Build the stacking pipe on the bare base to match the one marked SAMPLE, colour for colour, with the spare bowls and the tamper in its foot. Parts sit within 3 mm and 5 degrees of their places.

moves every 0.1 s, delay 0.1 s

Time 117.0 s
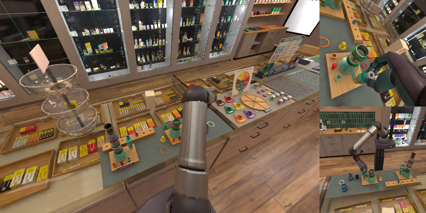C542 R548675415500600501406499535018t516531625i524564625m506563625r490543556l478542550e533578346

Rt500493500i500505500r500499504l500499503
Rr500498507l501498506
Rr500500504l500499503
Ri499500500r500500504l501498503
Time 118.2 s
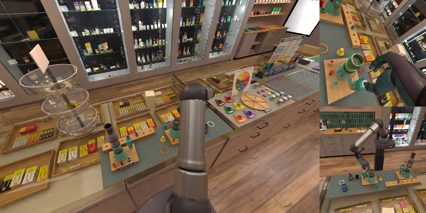C542 R541666415499600501406499533036t515521624i523572625m506572625r490540566l479539559e528572343

R429501499500495500500
R429509498500496500500
R431515497500497500500e472499497
R432521494500498500500
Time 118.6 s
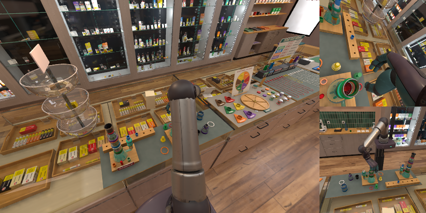C542 R519666415500600501404499527036t515521624i523572625m506572625r490540566l479539560e517569341

R433525491
R434526487
R435527484500501500500
R436526481500502500500
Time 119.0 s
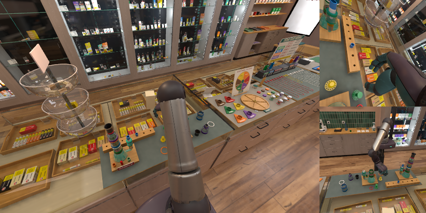C542 R496673413500600501403500526036t515521624i523572625m506572625r490540566l479539560e507569340

R436525479500503500500
R437525477500504500500
R438525476500505500500e475503493
R441526476500505500500
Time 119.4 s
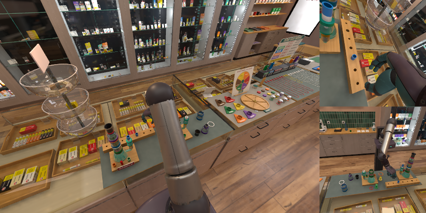C542 R475682406500600500404500528036t515521624i523572625m506572625r490540566l479539560e497570338

R447526478500505500500
R459524483500504500500
R473520488
R487513493501502501500
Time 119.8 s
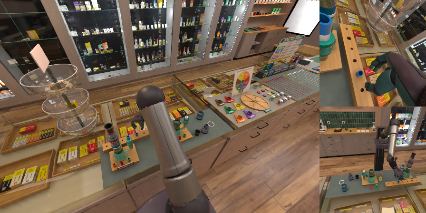C542 R457691399500600500406500534036t515521624i523572625m506572625r490540566l479539560e490572336

hold
R500501499
hold
R501499500500500500500
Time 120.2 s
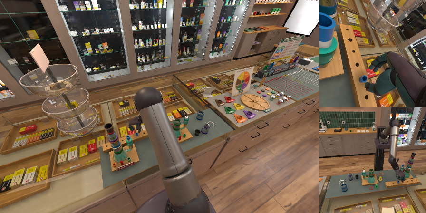C542 R453694398500600501406499535036t515521624i523572625m506572625r490540566l479539560e489574337

R501499499
R501499499
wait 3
R502499500
hold
hold
R502505500
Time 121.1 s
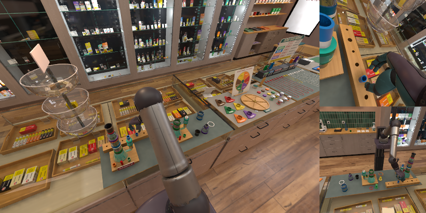C542 R453694398500600501406500535036t515521624i523572625m506572625r490540566l479539560e489574337

R502510499
R503517499
R502521499
R502524499
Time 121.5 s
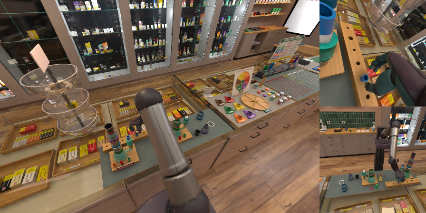C542 R454698398500600500406500535036t515521624i523572625m506572625r490540566l479539560e489575338

R501523499500500500500t500505500i500495500m500495500
R501518499
R501512499t500505500i500495500
Rt499505500i500495500m500495500
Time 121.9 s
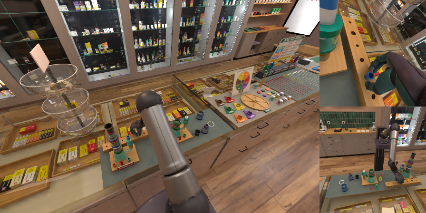C542 R454705398500600500406500535028t516525624i523568625m506568625r490540566l479539560e489581341

Ri500495500m500495500
Rt500504500i500495500
Rt500504500i500495500m500495500
Rt500505500i500495500m500495500
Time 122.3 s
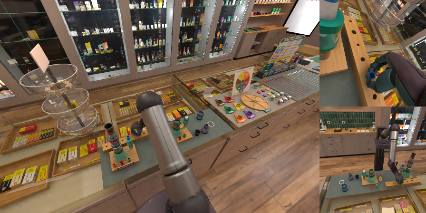C542 R454706398500600500406500535019t515530625i523563626m506563625r490540566l479539560e489582342

Rt500500499i500499500m500495500
Rt500503499i500498499m500500499
Rt501507498i499496499m500498499r500500499l500500499
Rt501511498i499495499r500500497l500500497
Rt501510498m500497499
